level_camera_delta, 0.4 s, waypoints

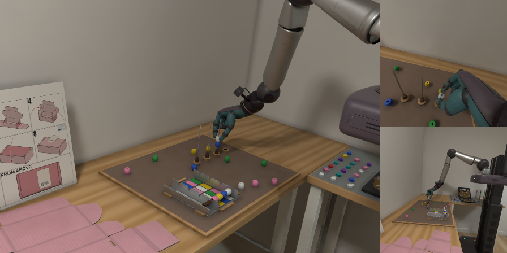R 147 504 1270, -30 93 -22, -59 0 81, 8, tips 15 31 124, 16 61 125, 7 45 63, -10 43 56, -22 42 51. Base. Camera 593, 3 35 94, 100 -9 0

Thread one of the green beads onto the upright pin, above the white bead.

R585510492500500500516t500490500i500513500m499499510r500498508l500498507 B500500500
